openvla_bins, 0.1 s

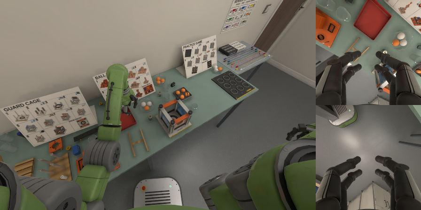R 601 174 529, 0 58 81, 31 -77 55, 32, tips 18 -24 146, 18 24 147, -18 24 147, -18 -24 147. L -162 20 698, 0 58 81, 43 -73 53, 33, tips 19 24 146, 18 -25 147, -18 -24 147, -18 24 147. Base. Camera 840, 0 -58 -81

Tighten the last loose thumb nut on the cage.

done
